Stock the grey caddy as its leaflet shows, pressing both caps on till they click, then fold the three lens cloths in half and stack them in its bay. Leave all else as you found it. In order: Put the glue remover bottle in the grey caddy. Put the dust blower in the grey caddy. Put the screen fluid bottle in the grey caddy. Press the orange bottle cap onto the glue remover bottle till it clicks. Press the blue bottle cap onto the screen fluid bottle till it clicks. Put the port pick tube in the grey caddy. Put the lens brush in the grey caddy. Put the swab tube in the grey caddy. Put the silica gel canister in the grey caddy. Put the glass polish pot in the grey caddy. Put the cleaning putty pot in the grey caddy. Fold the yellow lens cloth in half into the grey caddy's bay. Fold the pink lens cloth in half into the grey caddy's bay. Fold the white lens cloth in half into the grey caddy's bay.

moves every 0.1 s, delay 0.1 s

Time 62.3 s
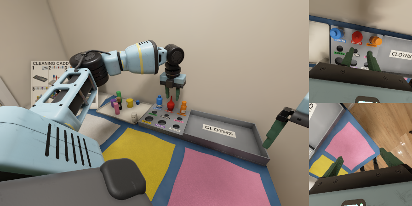C531 R569558282500600499557500418110e584515207 L518576386508598516589500454040e445529350 E555530

L461500519501504500500e471514499
L462502522501504500500e473516498
L462502523501504500500
L463501523501503500500
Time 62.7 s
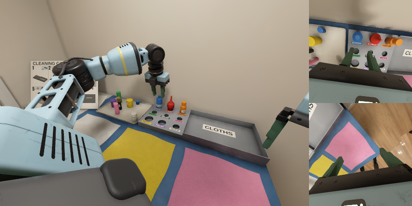C531 R569558282500600499557500418110e584515207 L501576394510598517586500448040e430535350 E555530

L464501524501503499500
L467502527501503500500
L469503531501503500500
L471503533501503500500
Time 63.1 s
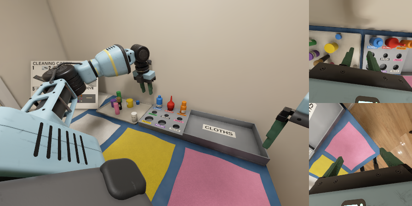C531 R569558282500600499557500418110e584515207 L486577406512598517583500444040e422539348 E555530

L472504534500503500500
L474507533500503500500
L476513530501503500500
L484524520
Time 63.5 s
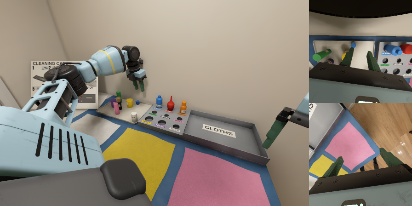C531 R569558282500600499557500418110e584515207 L473580420513598516580499440040e423539348 E555530

L494533508
L498529502500500501500
L500518500
L500508500
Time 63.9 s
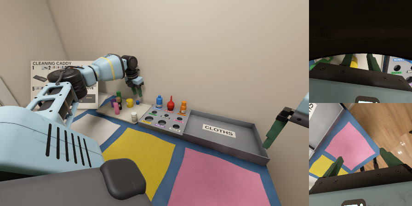C531 R569558282500600499557500418110e584515207 L470591423512598517579501439040e423542349 E555530

L500502500
hold
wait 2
L500503499
L499508499500500499500
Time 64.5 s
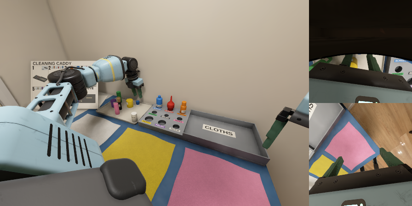C531 R569558282500600499557500418110e584515207 L470593423512598517579501439040e423543349 E555530

L498514499
L499519499
L500521500
L500520500
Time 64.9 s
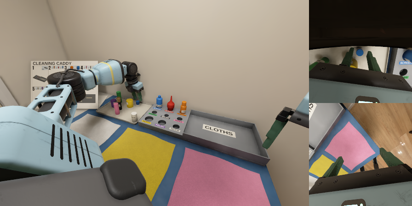C531 R569558282500600499557500418110e584515207 L469599423513598517579500439040e422544349 E555530

L500515500499500500500
L500509500
hold
L500506500500500500497
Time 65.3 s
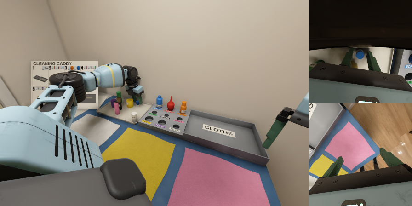C531 R569558282500600499557500418110e584515208 L469604423513598517579500439040e422545349 E555530

L500506500499500500497
hold
hold
hold
L501505499499501500463
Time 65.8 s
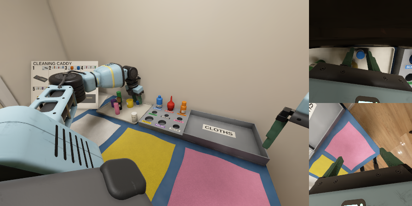C531 R569558282500600499557500418110e584515208 L469604424513598518580501440037e422546349 E555530

hold
hold
L502505499498500499500
hold
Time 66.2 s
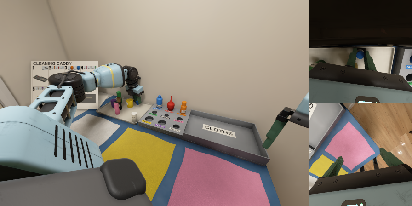C531 R569558282500600499557500418110e584515208 L469604423512598518579501439023e422546349 E555530

hold
L500499500
L500492499
L500478499
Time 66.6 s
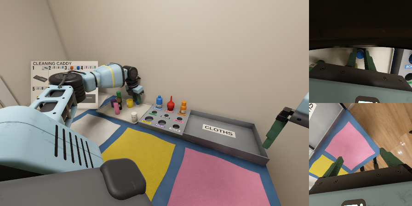C531 R569558282500600499557500418110e584515208 L469604423513598517579500439022e422545349 E555530

L500466499e500497500
L503462497e502495500
L507464494500498501500
L517468490501495501500
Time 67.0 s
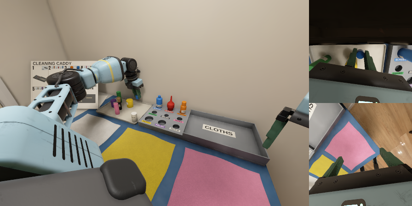C531 R569558282500600499557500418110e584515208 L470591422513598516579499439022e422544349 E555530

L524475486500493500500
L528479484500492500500
L529480483500492500500
L530481483500492500500
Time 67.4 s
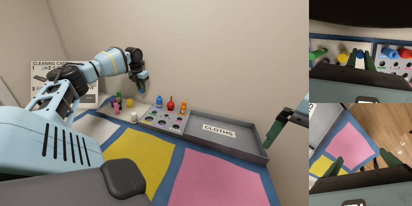C531 R569558282500600499557500418110e584515207 L479579417511598518585500447022e425539349 E555530

L530484483500493499500
L532489483500495499500
L534495483
L532504485
